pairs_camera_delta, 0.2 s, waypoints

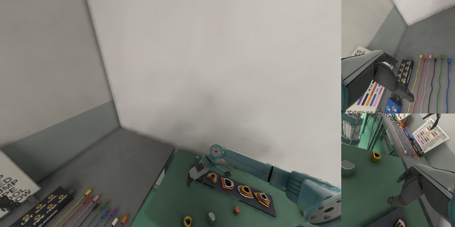R 129 369 602, -1 86 51, -96 13 -24, 35, tips 15 12 124, 15 81 126, 6 43 74. L -471 319 314, 0 87 50, 42 45 -79, 96, tips 15 12 123, 21 -106 124, 4 -106 125. Base. Head -25 30. Camera 691, 0 -87 -50

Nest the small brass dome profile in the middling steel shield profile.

R: position x=-43 y=+46 z=-80 rotation rx=-0.5 ry=-18.8 rz=-11.3 thumb thumb_x=+0 thumb_y=+1 thumb_z=+0 index index_x=+0 index_y=+0 index_z=+0 middle middle_x=+0 middle_y=+0 middle_z=+0 | L: position x=+0 y=-1 z=+0 | base forward=+0 left=+0 turn_left=+0.0 | head pan=+0.1 tilt=+0.1
